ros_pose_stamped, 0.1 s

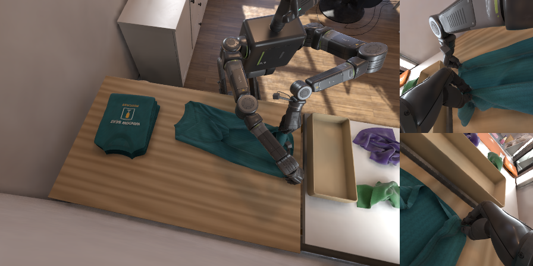R 679 -70 20, -6 -13 -99, 38 91 -14, 0, tips 14 40 124, 22 51 126, 3 49 127, -13 47 121, -27 49 109. L 468 -57 127, -8 -6 -99, -97 22 7, 0, tips 15 -38 125, 21 -52 126, 6 -50 125, -13 -47 121, -28 -49 109. Base. Camera 805 -544 1070, -39 8 -92, 22 97 -1
right_pose: {position: {x: 0.6789, y: -0.0699, z: 0.0201}, orientation: {x: -0.197, y: -0.978, z: 0.067, w: 0.016}}
right_gripper: {position: 0.0000}
right_thumb: {thumb_x: 0.0139, thumb_y: 0.0405, thumb_z: 0.1245}
right_index: {index_x: 0.0220, index_y: 0.0507, index_z: 0.1258}
right_middle: {middle_x: 0.0029, middle_y: 0.0490, middle_z: 0.1268}
right_ring: {ring_x: -0.0127, ring_y: 0.0469, ring_z: 0.1212}
right_little: {little_x: -0.0272, little_y: 0.0490, little_z: 0.1092}
left_pose: {position: {x: 0.4676, y: -0.0574, z: 0.1270}, orientation: {x: 0.623, y: -0.780, z: -0.005, w: 0.051}}
left_gripper: {position: 0.0000}
left_thumb: {thumb_x: 0.0148, thumb_y: -0.0384, thumb_z: 0.1245}
left_index: {index_x: 0.0211, index_y: -0.0515, index_z: 0.1260}
left_middle: {middle_x: 0.0059, middle_y: -0.0497, middle_z: 0.1254}
left_ring: {ring_x: -0.0127, ring_y: -0.0472, ring_z: 0.1214}
left_little: {little_x: -0.0275, little_y: -0.0493, little_z: 0.1095}
base: {forward: 0.0000, left: 0.0000, turn_left: 0.000}

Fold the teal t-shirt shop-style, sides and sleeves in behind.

right_pose: {position: {x: 0.6790, y: -0.0698, z: 0.0198}, orientation: {x: -0.197, y: -0.978, z: 0.067, w: 0.016}}
right_thumb: {thumb_x: 0.0200, thumb_y: 0.0769, thumb_z: 0.1046}
right_index: {index_x: 0.0190, index_y: 0.0298, index_z: 0.1160}
right_middle: {middle_x: 0.0053, middle_y: 0.0363, middle_z: 0.1197}
right_ring: {ring_x: -0.0127, ring_y: 0.0471, ring_z: 0.1216}
right_little: {little_x: -0.0271, little_y: 0.0492, little_z: 0.1092}
left_pose: {position: {x: 0.4535, y: -0.0521, z: 0.1235}, orientation: {x: 0.628, y: -0.777, z: -0.015, w: 0.041}}
left_thumb: {thumb_x: 0.0199, thumb_y: -0.0753, thumb_z: 0.1048}
left_index: {index_x: 0.0188, index_y: -0.0284, index_z: 0.1150}
left_middle: {middle_x: 0.0051, middle_y: -0.0395, middle_z: 0.1199}
left_ring: {ring_x: -0.0127, ring_y: -0.0471, ring_z: 0.1213}
left_little: {little_x: -0.0275, little_y: -0.0501, little_z: 0.1094}
base: {forward: -0.0003, left: 0.0000, turn_left: 0.001}
